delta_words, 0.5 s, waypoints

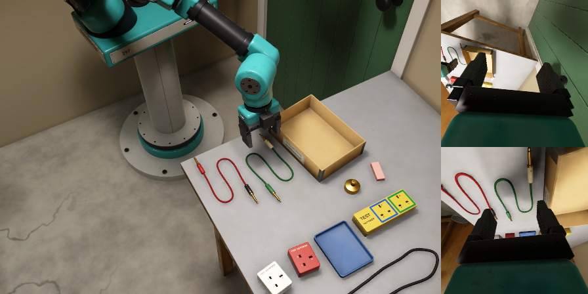R 58 952 743, 8 98 -15, 87 0 49, 76. L 199 720 1116, 0 100 0, 82 0 58, 94. Camera 1051, -4 80 59, 100 5 0

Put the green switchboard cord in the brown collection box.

R right 26 down 60 near 47 close 43 L right 0
